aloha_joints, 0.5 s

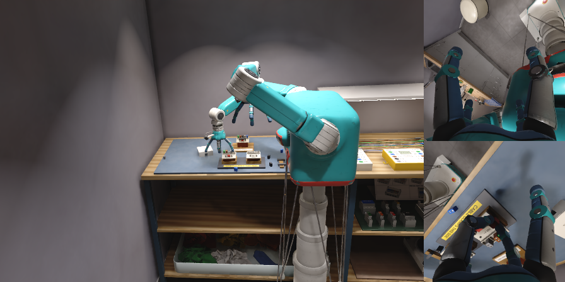R joints 70 71 -84 97 -90 70 -50, 463 -368 107, 0 0 -100, 1 -100 0, 7, tips 0 -10 122, 78 0 121, 0 10 122, -75 0 121. L joints 125 27 -74 100 -50 115 9, 272 60 425, 1 50 -87, -1 -87 -50, 126, tips 0 73 123, 73 0 123, 0 -73 123, -73 0 123. Torso joints 535. Base. Camera 257 1368 864, 13 -92 -37, -99 -11 -7
[2.179, 0.470, -1.295, 1.738, -0.874, 2.009, 0.163, 1.00, 0.000, 0.073, 0.123, 0.073, 0.000, 0.123, 0.000, -0.073, 0.123, -0.073, 0.000, 0.123, 1.229, 1.234, -1.466, 1.690, -1.566, 1.223, -0.873, 0.05, 0.000, -0.010, 0.122, 0.078, 0.000, 0.121, 0.000, 0.010, 0.122, -0.075, 0.000, 0.121, 0.535, 0.000, 0.000, 0.000]

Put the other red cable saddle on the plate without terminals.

[2.177, 0.470, -1.296, 1.736, -0.877, 2.010, 0.160, 1.00, 0.000, 0.073, 0.123, 0.073, 0.000, 0.123, 0.000, -0.073, 0.123, -0.073, 0.000, 0.123, 1.229, 1.231, -1.466, 1.686, -1.565, 1.223, -0.875, 0.00, 0.000, 0.000, 0.117, 0.078, 0.000, 0.121, 0.000, -0.006, 0.114, -0.075, 0.000, 0.121, 0.535, -0.132, 0.000, 0.000]
